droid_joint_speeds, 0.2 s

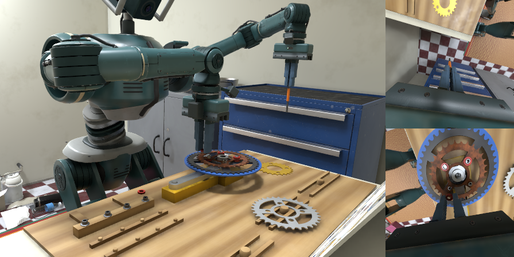R joints 95 25 -88 110 -85 92 -5, 386 -47 92, 1 0 -100, 100 -1 1, 16. L joints 144 62 -126 101 115 -99 125, 408 347 232, 0 0 -100, -100 -3 0, 4. Torso joints 318. Base. Camera 875 -647 321, -64 73 -23, 75 67 4

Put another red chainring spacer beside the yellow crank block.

[0.01, 0.69, 0.07, 0.55, 0.06, 0.07, -0.14, 1.00, 0.00, 0.01, 0.00, -0.01, -0.01, 0.00, -0.01, 1.00, 0.000, 0.000, 0.000, 0.00]
